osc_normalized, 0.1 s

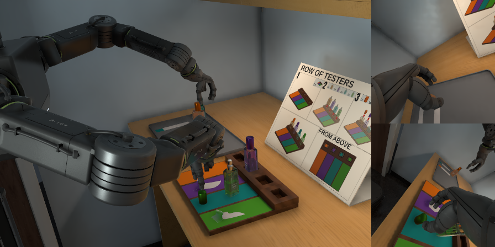R 482 -73 83, 0 0 -100, 4 100 0, 39, tips 12 14 104, 20 65 105, 5 66 106, -8 33 55, -18 32 50. L 604 311 165, 0 0 -100, -83 -56 0, 38, tips 12 -14 104, 20 -65 105, 5 -65 105, -8 -34 56, -18 -33 50. Base. Camera 344 -901 604, 13 91 -39, 97 -19 -12

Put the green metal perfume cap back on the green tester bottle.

[0.000, 0.000, 0.000, 0.000, 0.000, 0.000, 0.04, 0.000, 0.000, 0.000, 0.000, 0.000, 0.000, 0.000, 0.000, 0.000, 0.000, 0.000, 0.000, 0.000, 0.000, 0.000, 0.013, 0.146, -0.001, 0.000, -0.005, 0.036, 0.05, 0.000, 0.000, 0.000, 0.000, 0.000, 0.000, 0.000, 0.000, 0.000, 0.000, 0.000, 0.000, 0.000, 0.000, 0.000, 0.000, 0.000, 0.000]
